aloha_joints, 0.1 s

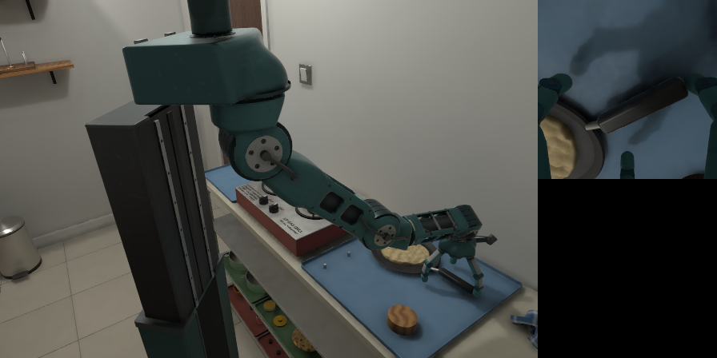R joints -33 40 43 31 -56 126, 523 341 33, 0 -1 -100, -26 -97 0, 134, tips 0 -76 153, 66 38 153, -64 37 153. Torso joints 771. Base. Camera 258 -546 789, -25 85 -46, 97 24 -7
[-0.574, 0.705, 0.757, 0.540, -0.980, 2.207, 0.90, 0.000, -0.076, 0.153, 0.066, 0.038, 0.153, -0.064, 0.037, 0.153, 0.771, 0.000, 0.000, 0.000]

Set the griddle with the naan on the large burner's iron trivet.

[-0.580, 0.701, 0.761, 0.528, -0.974, 2.212, 0.89, 0.000, -0.073, 0.153, 0.068, 0.039, 0.153, -0.061, 0.035, 0.153, 0.771, 0.000, 0.000, 0.000]
